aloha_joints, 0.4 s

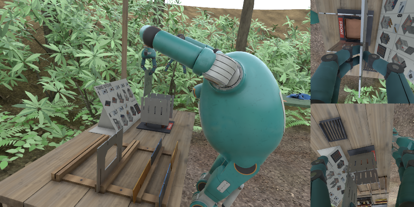R joints 89 95 -49 101 117 -101 -145, 425 -352 343, 0 20 -98, -100 0 0, 126, tips 0 -75 146, 12 74 147, -12 74 147. L joints 126 28 -78 63 -66 99 75, 494 -50 337, -8 -1 -100, 98 19 -8, 0, tips 0 7 144, 12 -7 146, -12 -7 146. Torso joints 449. Base. Camera -19 989 448, 39 -88 -25, -91 -42 6
[2.201, 0.484, -1.369, 1.104, -1.149, 1.721, 1.317, 0.00, 0.000, 0.007, 0.144, 0.012, -0.007, 0.146, -0.012, -0.007, 0.146, 1.560, 1.662, -0.848, 1.767, 2.043, -1.758, -2.531, 1.00, 0.000, -0.075, 0.146, 0.012, 0.074, 0.147, -0.012, 0.074, 0.147, 0.449, 0.000, 0.000, 0.000]

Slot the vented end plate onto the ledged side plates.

[2.150, 0.496, -1.384, 1.170, -1.175, 1.662, 1.335, 0.00, 0.000, -0.014, 0.132, 0.012, 0.010, 0.137, -0.012, 0.012, 0.136, 1.559, 1.663, -0.848, 1.768, 2.044, -1.757, -2.531, 1.00, 0.000, -0.075, 0.146, 0.012, 0.074, 0.147, -0.012, 0.074, 0.147, 0.449, 0.000, 0.000, 0.000]
